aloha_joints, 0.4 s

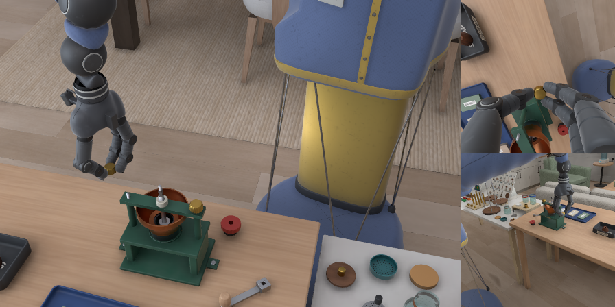R joints 123 49 -125 114 -74 16 -17, 696 -338 162, 0 0 -100, -97 23 0, 14, tips 0 -19 175, 15 19 177, -15 17 177. Torso joints 583. Camera 1332 227 925, -68 -31 -67, -41 91 0
[2.155, 0.863, -2.183, 1.986, -1.286, 0.275, -0.295, 0.09, 0.000, -0.019, 0.175, 0.015, 0.019, 0.177, -0.015, 0.017, 0.177, 0.583]

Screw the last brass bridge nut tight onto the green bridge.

[2.204, 0.799, -2.209, 1.956, -1.267, 0.338, -1.000, 0.00, 0.000, -0.009, 0.172, 0.015, 0.010, 0.175, -0.015, 0.009, 0.175, 0.581]
